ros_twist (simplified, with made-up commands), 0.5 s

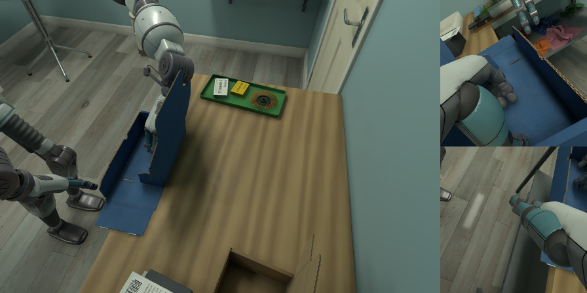R 485 -282 865, -7 -39 -92, 17 90 -40, 35, tips 73 128 92, 37 177 120, 7 190 126. L 644 55 823, -9 -2 -100, 3 100 -2, 58, tips 22 -20 153, 29 -98 154, 6 -98 154. Base. Camera 972 -471 1529, -14 61 -78, 97 23 0

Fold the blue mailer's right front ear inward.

right_twist: {linear: {x: 0.107, y: 0.008, z: 0.001}, angular: {x: 0.00, y: 0.00, z: 0.00}}
right_gripper: {position: 0.035}
right_thumb: {thumb_x: 0.000, thumb_y: 0.000, thumb_z: 0.000}
right_index: {index_x: 0.000, index_y: 0.000, index_z: 0.000}
right_middle: {middle_x: 0.000, middle_y: 0.000, middle_z: 0.000}
left_twist: {linear: {x: 0.001, y: 0.000, z: 0.000}, angular: {x: 0.01, y: 0.00, z: 0.00}}
left_gripper: {position: 0.055}
left_thumb: {thumb_x: -0.001, thumb_y: 0.003, thumb_z: 0.002}
left_index: {index_x: 0.000, index_y: 0.000, index_z: 0.000}
left_middle: {middle_x: 0.000, middle_y: 0.000, middle_z: 0.000}
cmd_vel: {linear: {x: 0.000, y: 0.000}, angular: {z: 0.000}}
